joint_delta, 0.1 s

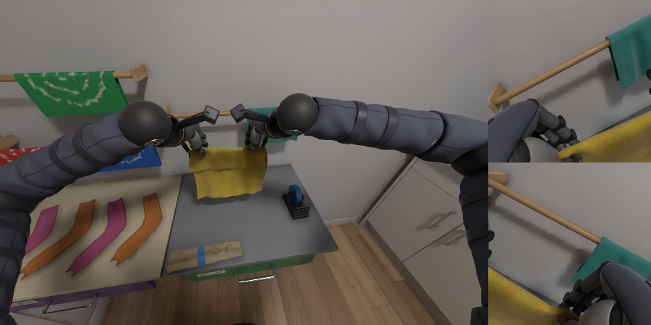R joints 105 34 -88 113 61 -69 81, 553 -18 1128, 17 25 -95, 97 14 21, 1, tips 16 40 123, 21 57 126, 4 56 125, -12 57 120, -27 52 109. L joints 85 44 -63 124 51 -93 81, 533 121 1129, 24 -20 -95, -97 -14 -22, 1, tips 16 -41 123, 22 -57 126, 4 -56 125, -12 -57 121, -28 -54 109. Torso joints 685. Base. Head 0 39. Camera 136 0 1407, 78 0 -63, 0 -100 0

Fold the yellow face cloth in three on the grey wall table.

R475524485508492518489499t501518492i499486495m500495498r500501501l500500500 L479480474494479506522499t501483493i498512495m500504499r500500500l500500500 B500500500
